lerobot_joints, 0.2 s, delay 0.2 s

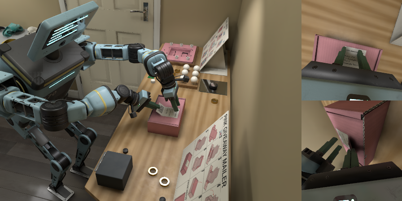R joints 132 6 -101 86 -135 39 -9, 640 157 94, 62 59 -52, -56 -14 -82, 0. L joints 130 23 -83 63 -108 87 -126, 728 200 103, 33 9 -94, 25 -97 -1, 36. Torso joints 253. Base. Camera 1076 -699 844, -39 70 -59, 88 48 0
{"right_j1.pos": 131.8, "right_j2.pos": 5.8, "right_j3.pos": -101.5, "right_j4.pos": 85.6, "right_j5.pos": -135.1, "right_j6.pos": 38.7, "right_j7.pos": -9.1, "right_grip.pos": 0, "left_j1.pos": 129.6, "left_j2.pos": 22.8, "left_j3.pos": -82.9, "left_j4.pos": 62.7, "left_j5.pos": -107.6, "left_j6.pos": 87.2, "left_j7.pos": -126.4, "left_grip.pos": 33, "t1.pos": 252.8, "forward.pos": 0.0, "left.pos": 0.0, "turn_left.pos": 0.0}

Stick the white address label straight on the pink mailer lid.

{"right_j1.pos": 131.5, "right_j2.pos": 5.6, "right_j3.pos": -101.5, "right_j4.pos": 84.8, "right_j5.pos": -135.0, "right_j6.pos": 38.2, "right_j7.pos": -9.5, "right_grip.pos": 0, "left_j1.pos": 127.9, "left_j2.pos": 20.9, "left_j3.pos": -83.7, "left_j4.pos": 61.0, "left_j5.pos": -108.6, "left_j6.pos": 85.0, "left_j7.pos": -125.8, "left_grip.pos": 33, "t1.pos": 252.6, "forward.pos": 0.0, "left.pos": -0.1, "turn_left.pos": 0.0}
